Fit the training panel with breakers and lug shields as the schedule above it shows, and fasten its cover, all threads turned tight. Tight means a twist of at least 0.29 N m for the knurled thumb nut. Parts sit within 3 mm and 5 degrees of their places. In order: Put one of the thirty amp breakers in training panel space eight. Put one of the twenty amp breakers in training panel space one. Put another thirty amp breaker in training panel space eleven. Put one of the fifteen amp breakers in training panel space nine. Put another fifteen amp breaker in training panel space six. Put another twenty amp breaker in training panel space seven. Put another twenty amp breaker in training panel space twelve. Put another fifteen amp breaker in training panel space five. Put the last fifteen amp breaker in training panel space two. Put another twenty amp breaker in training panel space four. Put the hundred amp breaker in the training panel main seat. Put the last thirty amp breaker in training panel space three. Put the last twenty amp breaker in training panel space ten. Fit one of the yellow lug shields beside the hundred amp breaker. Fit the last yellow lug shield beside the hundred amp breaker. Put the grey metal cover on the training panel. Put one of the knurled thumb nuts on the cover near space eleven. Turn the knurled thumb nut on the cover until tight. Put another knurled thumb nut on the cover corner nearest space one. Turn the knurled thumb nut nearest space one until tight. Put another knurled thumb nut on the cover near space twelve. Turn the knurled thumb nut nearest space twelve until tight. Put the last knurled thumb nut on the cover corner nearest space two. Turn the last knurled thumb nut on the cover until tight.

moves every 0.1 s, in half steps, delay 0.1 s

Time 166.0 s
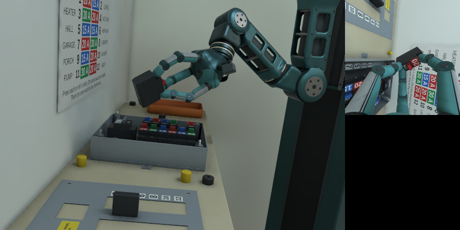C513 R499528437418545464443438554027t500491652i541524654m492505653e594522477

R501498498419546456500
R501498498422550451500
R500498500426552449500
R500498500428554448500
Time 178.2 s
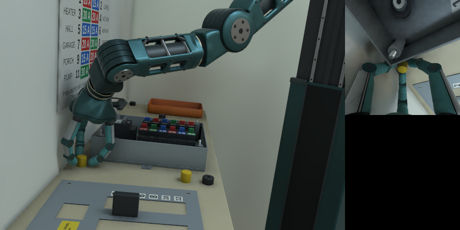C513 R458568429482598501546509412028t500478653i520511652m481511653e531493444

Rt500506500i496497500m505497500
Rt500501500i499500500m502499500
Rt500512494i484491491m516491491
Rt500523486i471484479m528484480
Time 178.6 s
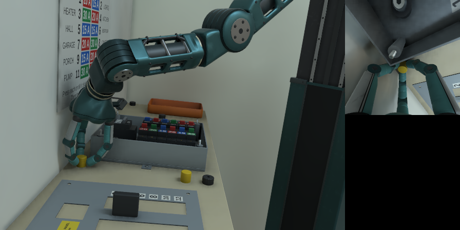C513 R458568429482598501546509412018t500484653i515509653m485509653e531493444

Rt500522487i473485481m526485482
R500496500i473484481m526485482
R503472499t500522487i472484479m527484480
R503444499500502500500i471484479
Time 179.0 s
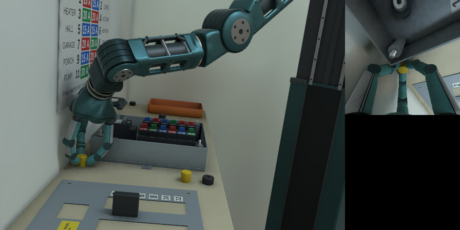C513 R458566429482598501546509412016t500485652i514508652m486508652e532495445

R503416499501506498500m528484480
R505402508499510497500t500525485i468482475m531482476
R512422538498520496500t500528482i465480471m534481472
R521456575499530495500t500530479i462478466m537479468
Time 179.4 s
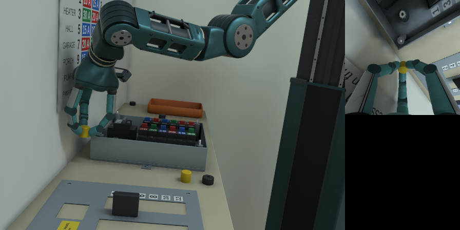C513 R459548432484599501538508408015t500485652i514508652m486508652e533497447

R527484600500534496500
R529496608499534497500t500530480
R532502610500534496500m537479468
R533502608500532496500
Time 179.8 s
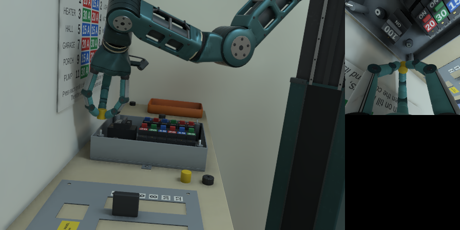C513 R466546455487599504514506401015t500486651i514508652m486508652e536503457

R533502608499532497500
R532506603499532497500t500524485i467481473m532482475
R528518586502526497500t500521488i471484478m528485480
R519532565502520497500m528485480
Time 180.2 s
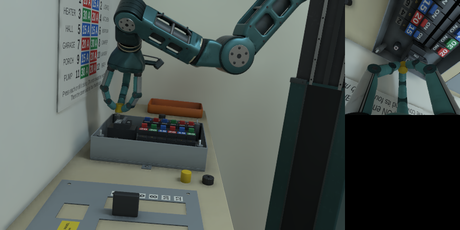C513 R473548476490599506492505400015t500486651i514508652m486508652e540508467

R510540534m528485480
R504540509m528485480
R501528498m528485480
R499512497
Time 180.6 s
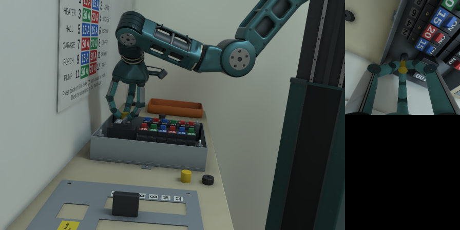C513 R474555481492599507488506401015t500485652i514508652m486508652e541509469

R500504500m528485480
Rm528485480
Rm528485480
Rm528485480
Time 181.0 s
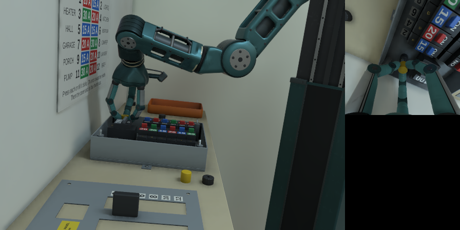C513 R474556481491599507488506401015t500485652i514508652m486508652e541509469

R498500499499502502500m528485480
R499502502494502506500t500521488i471484478m528486480
R502506504490500508500i471484478m528486480
R504510505490500508500i471484478m528486480
R503514502494500506500i471484478m528486480
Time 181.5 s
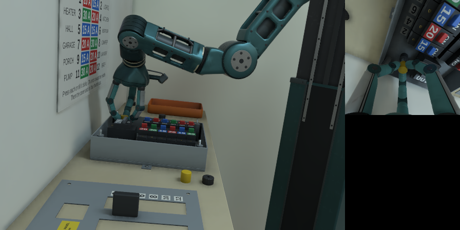C513 R474557481487599503487501401015t500485652i514508652m486508652e544511471

R500520500i471484478m528486480
R500524500i471484478m528486480
R500526500i471484478m529486480
R502526501i471484478m529486480
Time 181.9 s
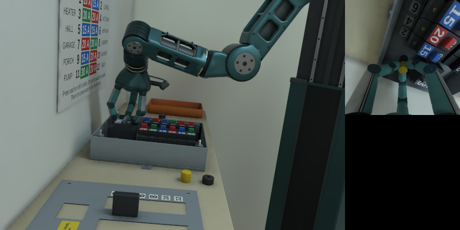C513 R474561481485599501487499401015t500486652i514508652m486508652e545512471

R503526499t500522487i469483477m530485478
R503534499t500525485i467482474m534483474
Rt500528481i465480470m535480470
R500530500t500529480i463479469m536479469
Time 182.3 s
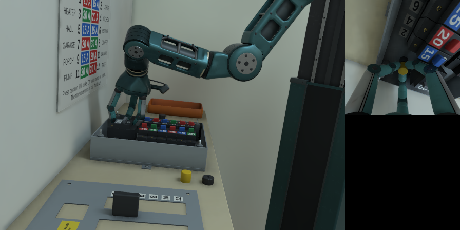C513 R474563481484599501487499401014t500486651i514508651m485508651e545512471

Ri464479470
hold
R500526500
R500514500
R500502500
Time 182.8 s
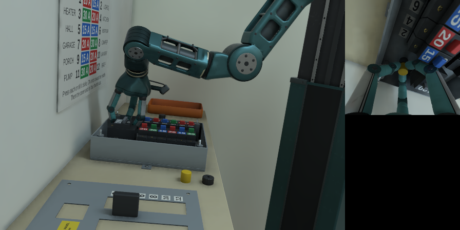C513 R474563481484599501487499401014t500487650i513508650m485509651e545512471

R500498500
R500494500
hold
R500494500
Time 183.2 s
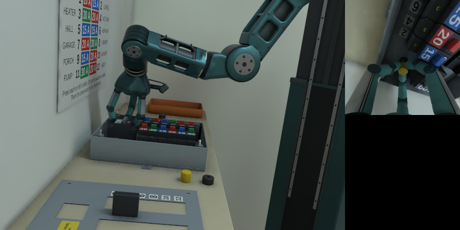C513 R474562481486599501487499401014t500487651i514508651m485509651e545512471

hold
hold
Rt500516491i479488487m521488487
Rt500501500i499500500m501500500
Rt500499500i501500500m499500500
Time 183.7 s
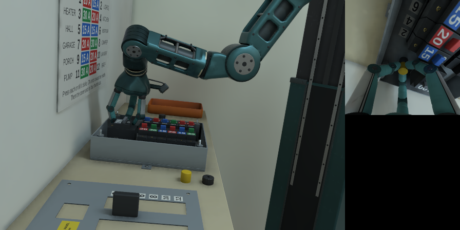C513 R474562481486599501487499401015t500486651i514508651m485509652e545512471

Rt500499499m499501499
Rt500499499i500500499m499500499
Rt500498499i501500499m499501499
Rt500494500i504502500m496502500
